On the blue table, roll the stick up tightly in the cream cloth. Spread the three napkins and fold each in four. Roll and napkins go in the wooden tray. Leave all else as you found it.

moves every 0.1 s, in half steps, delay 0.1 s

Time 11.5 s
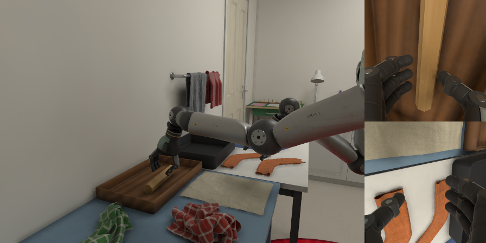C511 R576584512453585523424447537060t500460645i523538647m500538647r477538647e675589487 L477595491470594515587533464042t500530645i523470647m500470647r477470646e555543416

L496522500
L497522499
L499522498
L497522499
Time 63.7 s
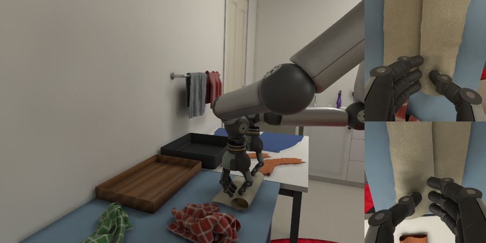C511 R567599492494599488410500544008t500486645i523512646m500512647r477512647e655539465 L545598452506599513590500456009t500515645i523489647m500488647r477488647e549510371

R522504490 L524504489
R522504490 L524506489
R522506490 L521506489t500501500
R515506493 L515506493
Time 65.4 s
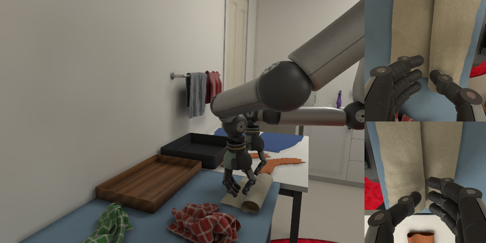C511 R566598492504598483411511544008t500486645i523512646m500512647r477512647e647538468 L544598452516598508589489456010t500515646i523489647m500488647r477488647e547506378

R471524514493500485500 L456524521493500485500e501472587
R484528508494500490500 L479528511495500489500e511486569
R495526503497500495500 L492526503497500495500
R502524499 L499524498
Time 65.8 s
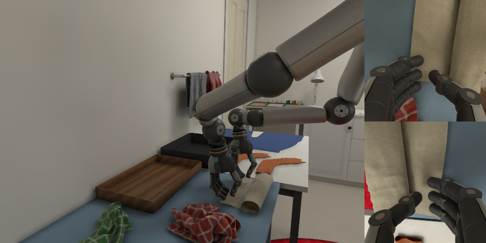C511 R561604495513597478412521543008t500486645i523512646m500512647r477512647e637535472 L537603455525597503587479456009t500514645i523488647m500488647r477488647e548502394

R503520498 L502518499
R502514499 L503516498
R497508502 L498510501
R490504504501500502500 L492504503501500502500
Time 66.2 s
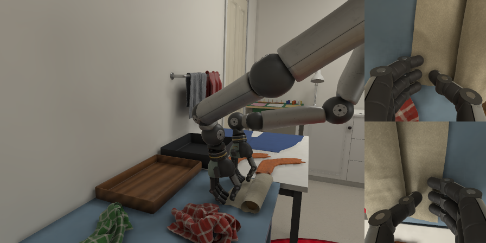C511 R561607495512597479412521543008t500486645i523512646m500512647r477510646e636534473 L537606456525597503588479456009t500514645i523488647m500488647r477489646e550503396

R485504507502500503500r500502501 L487504506502500503500
R478502510502500506500r500503501 L479502508503500505500
R473502513503500508500 L473502513503500508500r500496502
R466502517504500507500r500505502e479490518 L468502516503500508500
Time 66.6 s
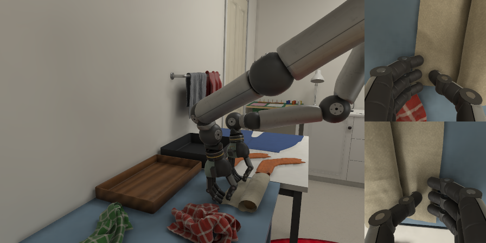C511 R556607497509598480411517543008t500486645i523512646m500512647r477509646e633533474 L532606458521598505588483456009t500514645i523488647m500488647r477491646e550502398

R461504520505500508500e475488523 L462502519505500508500r500495502
R457504522505500511500r500505502 L459504521506500510500r500494502
R456502521504500510500r500506502 L459504521505500511500
R455502522504500510500r500507503 L458506520504500510500r500493503
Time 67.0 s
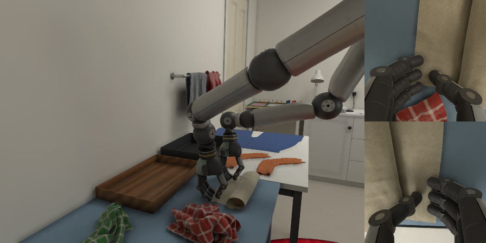C511 R547607501503599484411510544008t500486645i523512646m500512647r477510646e627530478 L523607462514599508589491456009t500514645i523488647m500488647r477491645e552499406

R461504520504500510500r500507503 L462504519505498508500r500492503
R472504516503500508500 L472502516505500508500r500490504
R480504510502500506500r500507503e483490511 L479504508503500505500r500490504e513496520
R481504507502500506500r500508503 L483504506502500503500r500490503e521496522
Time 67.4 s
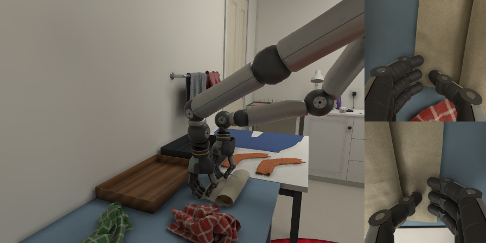C511 R540607505497599486410504544008t500486645i523512646m500512647r477509646e623528481 L516606466508599512590498456009t500514645i523488647m500488647r477490646e557496416

R480504510503500505500r500509503 L482504505500500504500r500490503e518498517
R485506510502500503500r500508502 L482504505500502504500e506502506
R488506508 L490504504e498500497
R494504502499500503500
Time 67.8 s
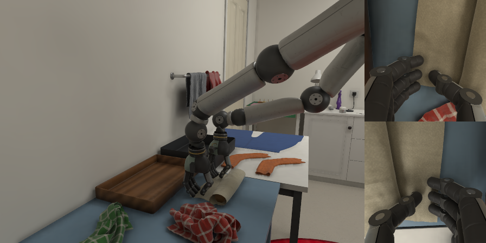C511 R535607507495599488410501544008t500486645i523512646m500512647r477511646e620525483 L512606468506599512590500455009t500514645i523488647m500488647r477487647e559496418

Rr500509503
R503504498 Lr500494502
hold
Rr500507503
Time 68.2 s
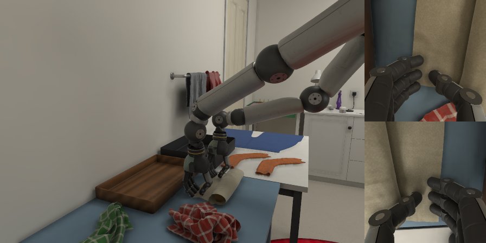C511 R535607507494599488410500544008t500486645i523512646m500512647r477513646e620526483 L512606468506599512589500455009t500514645i523488647m500488647r477487647e559496418

R503496498 L504498495501498502500r500495502e485494488
R505488497501500502500 L509492492e468490473
R505484497r500503501 L511484491
R508474495502500503500r500496499 L512472492501502502500r500503499
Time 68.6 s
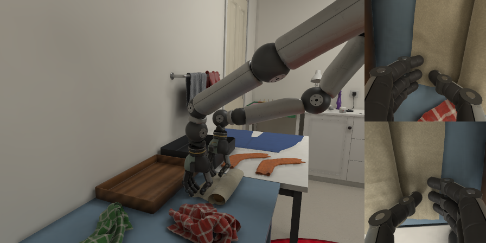C511 R535605507493599488410499544008t500486645i523512646m500512647r477519649e622527481 L513605468505599513590501456009t500514645i523488647m500488647r477482648e553494412

R515464493503500505500r500494498 L513460491503502505500r500505499e447498413
R523460488503500508500r500494498 L521456489504500507500r500505499e458506408
R536464482503500508500 L535462485505500508500r500504499
R544476479504500507500 L548474479504500507500r500502499
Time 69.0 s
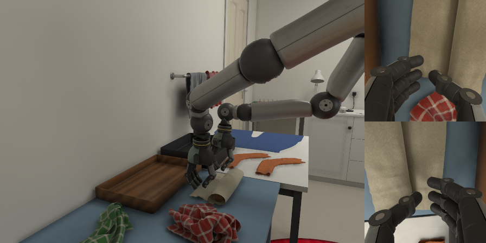C511 R540597505488599490411493544008t500486645i523512646m500512647r477513647e631533476 L517596465499599515590507456009t500514645i523488647m500488647r477487647e543495391

R540490481504500507500 L554488477503500505500
R534502486 L553502478502502503500
R526512488501498502500 L540512484
R521516492 L524516489
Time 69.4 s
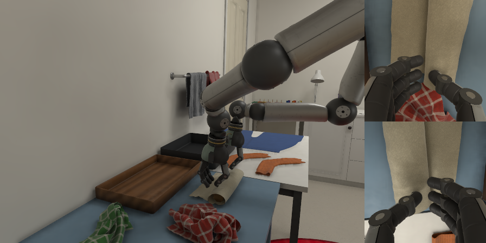C511 R547596501484598493411489544008t500486645i523512646m500512647r477513647e641536472 L527595461496598517589511456009t500514645i523488647m500488647r477488647e542498380

R511518495 L511516495500500500500
R504514500 L504514500
R503510501 L503510501
R504508500 L505506497
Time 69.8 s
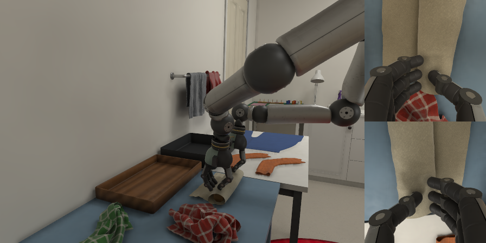C511 R549598501484599493411489543007t500487645i523512646m500512647r477513647e642536472 L528597460496598517589511456007t500513644i523488647m500488647r477488647e542499380

R510506496 L511504495
R515504493 L515504493
R517504494t500498501 L516502492t500502501
R519504493t500497501 L518502491t500503501
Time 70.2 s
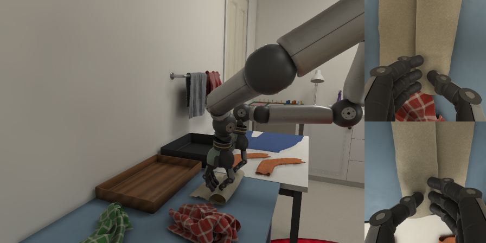C511 R551598499484598493411489543005t500488644i523512646m500512647r477513647e644537470 L530597459496598517589511456006t500512644i523488647m500488647r477488647e542500378

R519504493t500496501 L518504491
R519506493 L516504492t500503501
R517506494t500497501 L517504494
R515506493 L517504494t500501501
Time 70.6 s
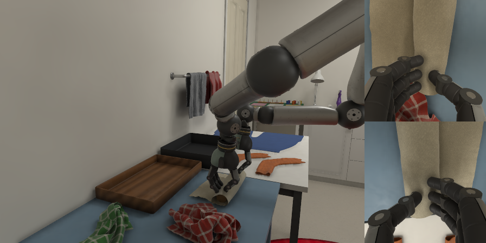C511 R554599498485599493411489543009t500485645i523512646m500512647r477513647e648538469 L534598457497598517589511456009t500514645i523488647m500488647r477488647e543501375

R516506492 L516504492t500499500
R516504492 L516504492
R516502492t500501500 L516502492
R518500491 L516500492e497494492
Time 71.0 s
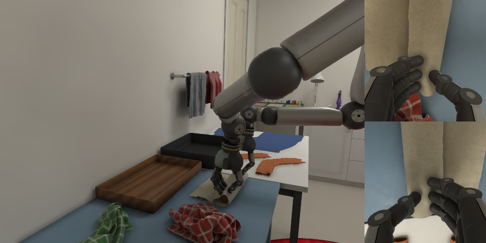C511 R557599496484599493411489543009t500485645i523512646m500512647r477513647e651539468 L537598456496598517589511456009t500514645i523488647m500488647r477488647e543502373

R516500492 L516500492e496494493
R516502492r500499499 L517502494
R517502494 L517502494
R516502492r500498499 L516502492
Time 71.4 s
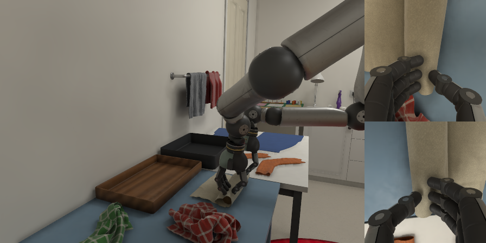C511 R561599495485599493410489543008t500486645i523512646m500512647r477512646e654539466 L540598454496598517589511456008t500514645i523488647m500488647r477487647e543502372

R516504492t500501500 L516504492r500501500
R516504492r500499500 L516506492
R516506492 L518506491
R517506494 L516506492
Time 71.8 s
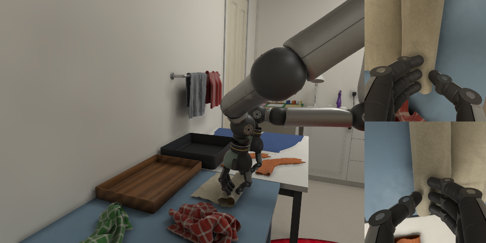C511 R564598493484599493410489543008t500486645i523512646m500512647r477510645e657539465 L543598452496598517589511456008t500514645i523488647m500488647r477489646e543502370

R517506494r500501502 L517508494
R515508493r500502502 L517506494
R516508492r500503502 L517508494
R518512491497502499500r500503502 L517510494r500499501
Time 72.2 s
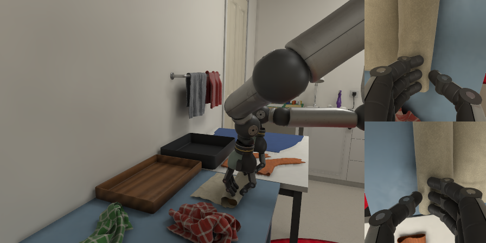C511 R567598492484598493411488543008t500486645i523512646m500512647r477510645e661540464 L546598451496598517589511456008t500514645i523488647m500488647r477489646e544503368

R518514491 L519512493
R516514495r500505503 L516510495r500497502
Rr500506504 L506508498
Rm500502501r500508504 Lr500496503
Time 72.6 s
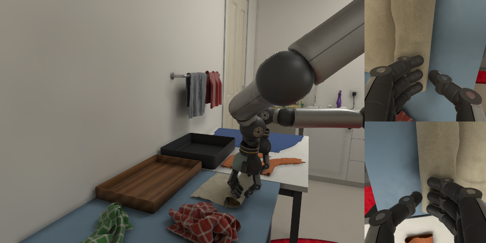C511 R570599490484598493411489544006t500486645i523512646m500510646r477508645e663540462 L549599449496598517589511456008t500514645i523488647m500488646r477490646e544504367

Rr500509504 Lr500496502
Rm500503501r500510504 Lr500496502
Rr500510504
Rm500501500r500507502 Lr500497500
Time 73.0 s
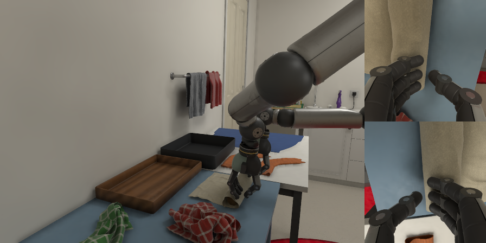C511 R570600490485599492411489544008t500486645i523512646m500513647r477514648e663540462 L549599450497598517589511456008t500514645i523488647m500488647r477487648e544504367

Rm500499500r500504501
Lr500498500
R502500499r500500499 Lr500499500
R501494497r500499500 L502494499r500500499
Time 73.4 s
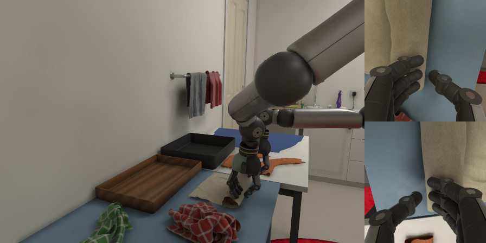C511 R570600490484598492411489544008t500486645i523512646m500512647r477517649e663540462 L549599450497598517589511456008t500514645i523488647m500488647r477486647e544504367

R500484496r500497499 L502484499r500502499
R491482501r500496499 L493480504
R480486510 L480484510
R472492516r500497499 L465492520
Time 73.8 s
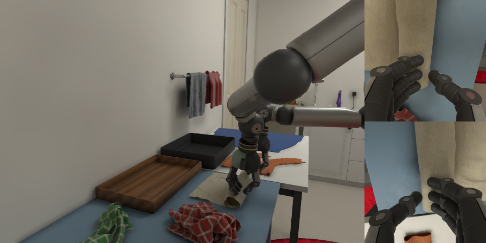C511 R567596491484598492411489544008t500486645i523512646m500512647r477514648e661539463 L547595451497598517589511456008t500514645i523488647m500488647r477487647e543503367

R466500517r500498499 L456500524e491484527
R473506513 L466506517e492486521
R485510507 L482510509
R497512502 L495512503
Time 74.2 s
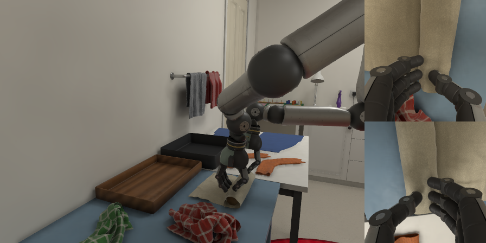C511 R561597494485598492411490544008t500486645i523512646m500512647r477512647e655539465 L539596454497599517589510456008t500514645i523488647m500488647r477487647e542501372

R503510501 L500512500
R503510501 L503510498
hold
R505502497 L506504498
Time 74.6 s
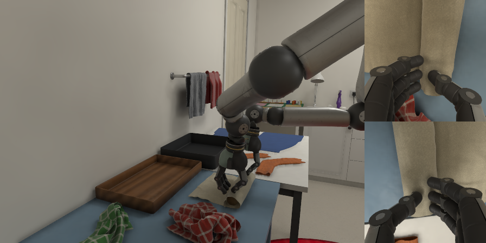C511 R561599494484598492411489544008t500486645i523512646m500512647r477512647e654539465 L539597454497598517589511456007t500513645i523488647m500488647r477487647e543501372

R513500494 L511504495t500501500
R516500492 L516502492
R516500492 L518502491t500503501
R517502494 L518502491
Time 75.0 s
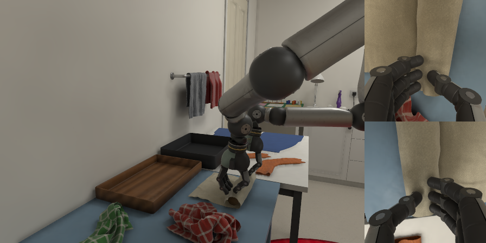C511 R564598492484598492411489544008t500486645i523512646m500512647r477512647e657539464 L542598453497598517589511456006t500513644i523488647m500488647r477487647e543502371

R517504494 L516502492
R516506492 L515504493t500501500
R516508492500500500500 L516504495
R517510494 L517504494t500499500
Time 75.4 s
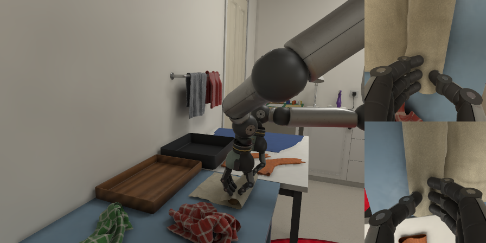C511 R567598491484598493411489544008t500486645i523512646m500512647r477510645e661539463 L545598452496598517589511456008t500514645i523488647m500488647r477487647e544503369

R517510494 L516504492
R515506493r500503502 L515504493
R516506492r500503502 L515502493
R519506493 L516502492
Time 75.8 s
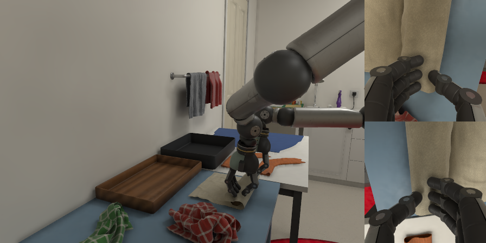C511 R570598490484598493411489544008t500486645i523512646m500512647r477511646e664539462 L548598450496598517589511456008t500513645i523488647m500488646r477488646e544503367

R519506493 L517502494
R517506494r500503502 L516502495
R516506492 L516502495r500501500
R515504493 L516502495
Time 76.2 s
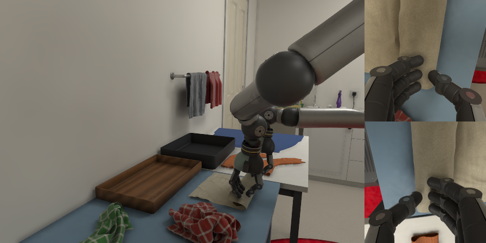C511 R573598488484598493411489544008t500486645i523512646m500512647r477512647e667539461 L551598448497598517589511456008t500513645i523488647m500488647r477488646e545504366

R516502495 L515500493
R511502495r500501500 L511500495
hold
Rr500499499 Lr500499500
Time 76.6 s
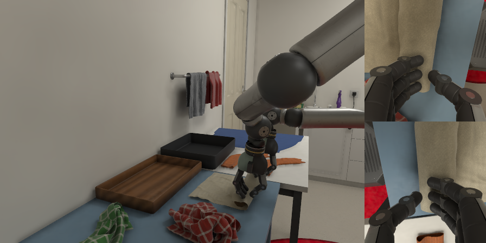C511 R575599487484598492411489544008t500486645i523512646m500512647r477513648e669539460 L553598448497598517589511456008t500513645i523488647m500488647r477489646e545505365

L500502500
hold
hold
hold
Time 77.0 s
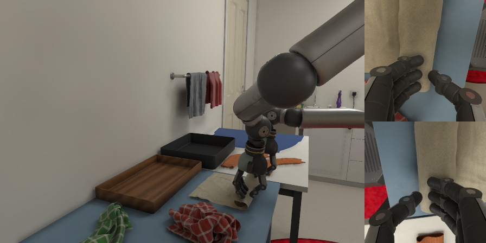C511 R575599487484598492411489544008t500486645i523512646m500512647r477512647e669539460 L553598448497598517589511456008t500513645i523488647m500488647r477488646e545505365

R502498499498500497500t500498500i500502501m500502500r500502500 L502498496498500497500t500502500i500497500m500498500r500498500
R502496499496500493500t500494500i500506501m500506500r500505500 L503496493497500492500t500506500i500494500m500494500r500495500
R502496499t500491500i500509500m500509500r500509500 L504496495t500509500i500491500m500491500r500491500
R504500495501500497500t500489500i500511500m500511500r500511500 L504498495t500512500i500489500m500489500r500489500
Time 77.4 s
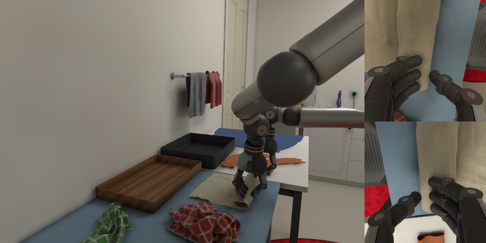C511 R575598487487599490411493544016t500482645i523516647m500516647r477516647e667539460 L553597447500599516589507456016t500517645i523484647m500484647r477484646e545504365

R507502493t500488500i500512500m500512500r500512500 L506500494t500513500i500488500m500488500r500488500
R508502495t500487500i500512500m500512500r500512500 L507502493t500513500i500488500m500488500r500488500
R507502496t500489500i500510500m500510500r500510500 L507502493t500511500i500490500m500490500r500490500e496492500
R504502495m500507500 L506502494
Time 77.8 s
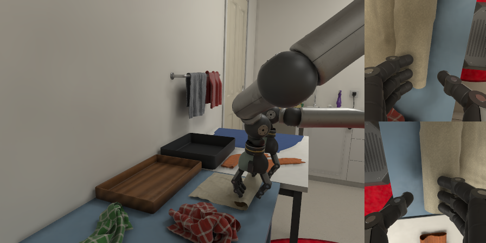C511 R576598485488599491410493544042t500469645i523530647m500529647r477530647e669539460 L555597445500599516589507456043t500531645i523471647m500470647r477470647e544504364

R504502495 L504502495
R506502494 L506504494
R506500494 L507502496
R507500496 L508502495
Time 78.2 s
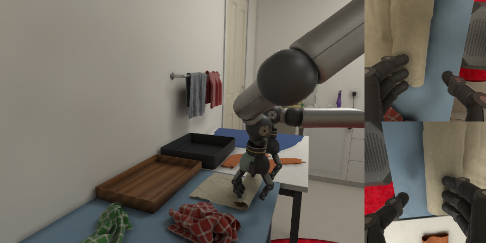C511 R577598484488599491410493544049t500466645i523533647m500533647r477533647e670539460 L555597444500599516589507456050t500535645i523467647m500467647r477467646e544504363

R507504496 L507502496
R508506497 L505504497
R508506497 L505506497
R506506498 L507506496
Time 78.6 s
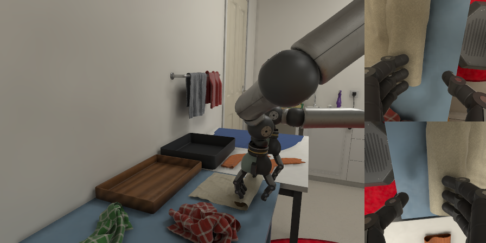C511 R578598484488599491410493544050t500466645i523533647m500533647r477533647e671539460 L556598443500599516589507456050t500535645i523467647m500467647r477467646e545504362

R503506498 L506506498
R502506499 L503508501
R497504502 L497506502
R492502505 L490500504
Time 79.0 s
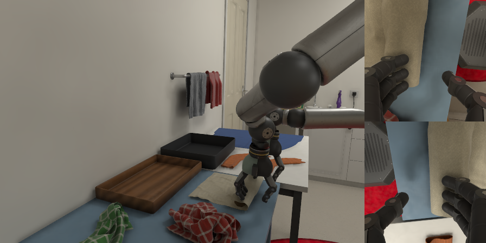C511 R578599484488599491410493544050t500466645i523533647m500533647r477533647e671539460 L557599443500599516589507456050t500535645i523467647m500467647r477467646e545504362

R490500506 L488498508
R488500508 L488500508
R488502508 L488502508
R487502506 L488502508m500499500
